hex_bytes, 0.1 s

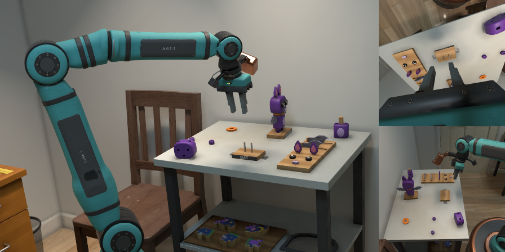R 120 449 1657, 12 98 16, -81 0 59, 33. Camera 642, -3 28 96, 99 10 0

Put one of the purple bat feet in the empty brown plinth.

7CB90787280F7AC855B28
